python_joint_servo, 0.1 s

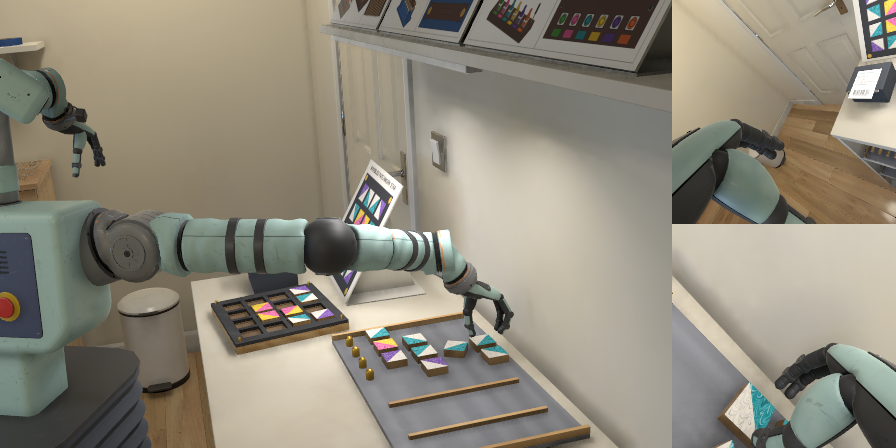R joints 2 90 -17 67 80 -52 70, 367 -760 50, 0 0 -100, 47 -88 0, 41, tips 12 13 104, 18 66 105, 3 66 105. L joints 146 59 -98 118 126 -88 113, 402 54 379, -1 0 -100, -100 0 1, 81, tips 13 10 103, 18 -89 104, 3 -90 105. Torso joints 255. Base. Camera -1067 -868 717, 92 25 -29, 24 -97 -8
right.servo_j([0.029, 1.573, -0.290, 1.166, 1.401, -0.899, 1.216])
right.gripper.move(0.041)
right.move_thumb(0.012, 0.013, 0.104)
right.move_index(0.018, 0.066, 0.105)
right.move_middle(0.003, 0.066, 0.105)
left.servo_j([2.542, 1.033, -1.702, 2.067, 2.205, -1.539, 1.970])
left.gripper.move(0.081)
left.move_thumb(0.013, 0.010, 0.103)
left.move_index(0.018, -0.089, 0.104)
left.move_middle(0.003, -0.090, 0.105)
torso.move(0.255)
base.move(0.000, 0.000, 0.000)

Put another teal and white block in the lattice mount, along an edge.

right.servo_j([0.037, 1.557, -0.297, 1.160, 1.384, -0.896, 1.219])
right.gripper.move(0.044)
right.move_thumb(0.013, 0.011, 0.104)
right.move_index(0.018, 0.068, 0.105)
right.move_middle(0.003, 0.068, 0.105)
